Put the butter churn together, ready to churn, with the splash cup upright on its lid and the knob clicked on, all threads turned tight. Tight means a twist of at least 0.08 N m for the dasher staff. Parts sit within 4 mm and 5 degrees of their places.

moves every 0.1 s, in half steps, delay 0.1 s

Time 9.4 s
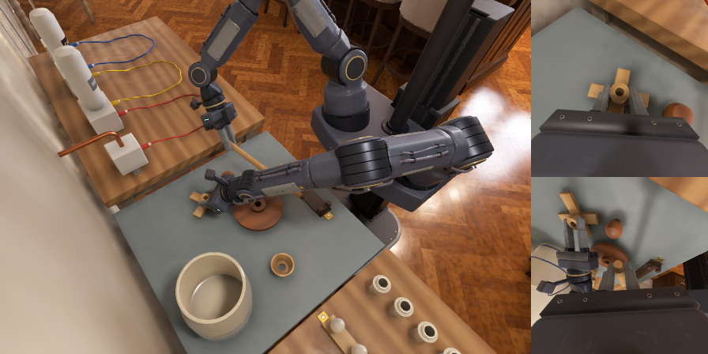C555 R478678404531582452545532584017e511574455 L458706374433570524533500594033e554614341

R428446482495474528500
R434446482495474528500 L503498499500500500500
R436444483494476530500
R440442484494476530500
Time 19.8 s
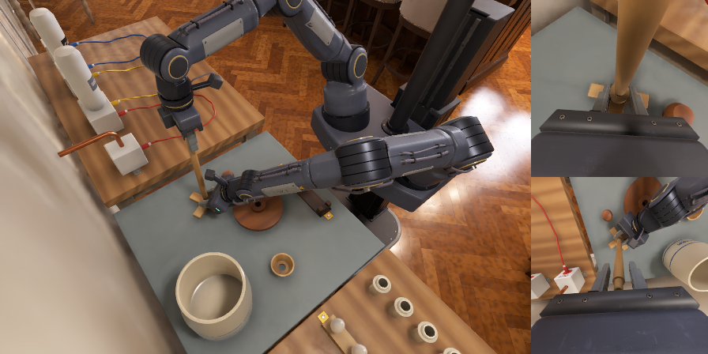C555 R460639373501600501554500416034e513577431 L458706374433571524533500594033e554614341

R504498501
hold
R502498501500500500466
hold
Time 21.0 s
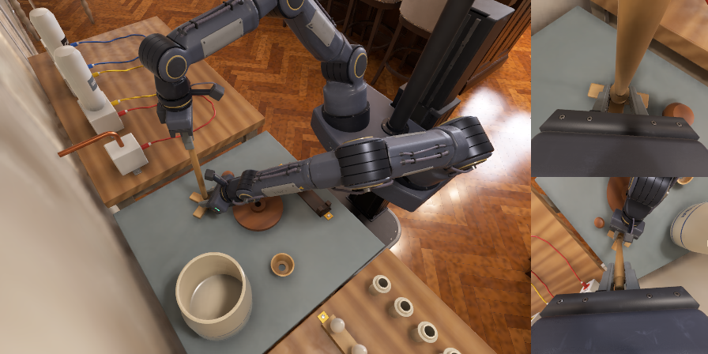C555 R459639373501600500505500400017e514576429 L458706374433571524533500594033e554614341

R504500501502614501500
R502500501502616501500
R504500501502616501500
R504500501502616501500
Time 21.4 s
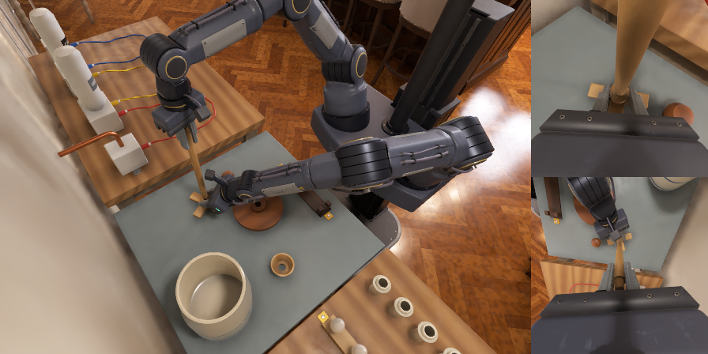C555 R459639373500600499431500428017e518575426 L458706374433571524533499594033e554614341

R504500501502616501500
R502500501503614499500
R502500501503616499500
R504500501503616499500e512506472
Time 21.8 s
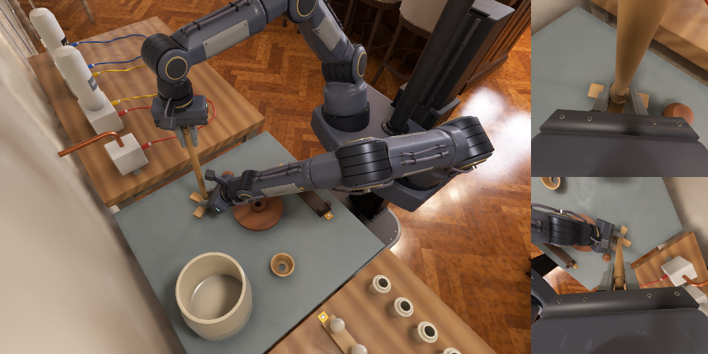C555 R459639373500600499400500501017e520574423 L458706374433571524533499594033e554614341

R504500501503614499500
R504500501503616499500
R504500501501618498500
R504500501501616498500
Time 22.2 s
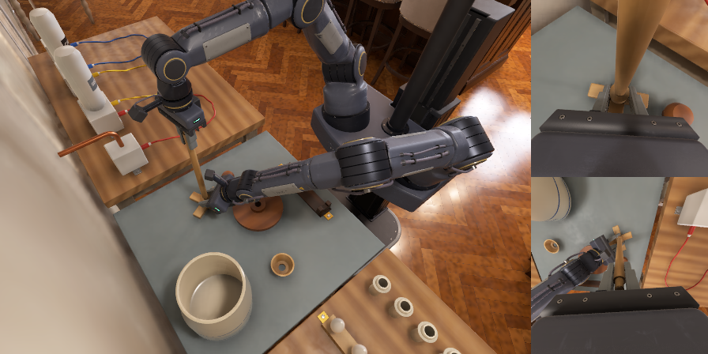C555 R459639373500600500433500574017e523574419 L458706374433571524533499594033e554614341

R504500499501616498500
R504500499501616498500 L502498501499498502500
R504500499501616498500
R504500501501614498500e509512473
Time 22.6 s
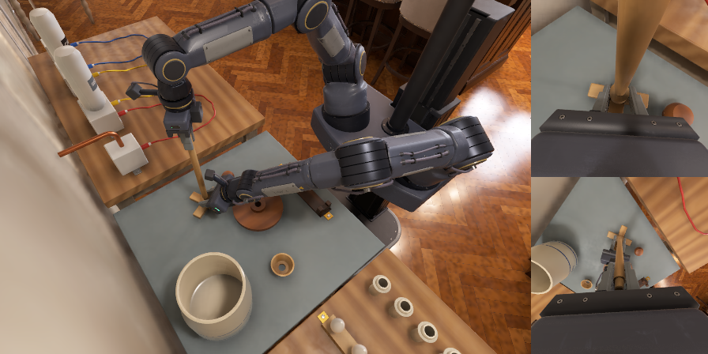C555 R459639373500600500509500600017e526575416 L458706374433571524533499594033e554614341

R504500501501616498500
R504500501500618500500
R504500501500618500500
R502500501500614500500
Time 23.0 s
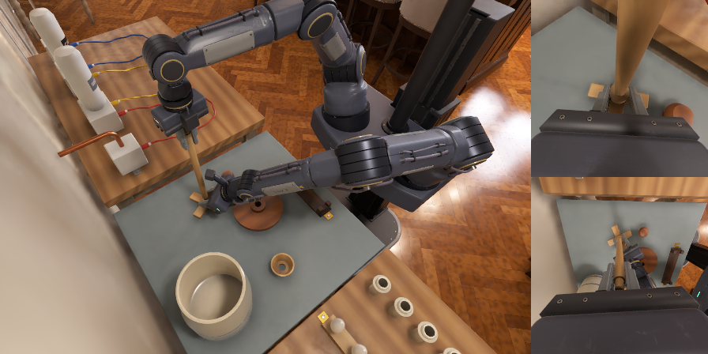C555 R459639373500600500579500561017e529576411 L458706374433570523532500595033e553613342

R503500499503612499500
R503500499503614499500
R504500501500616500500e507518473
R504500501500618500500
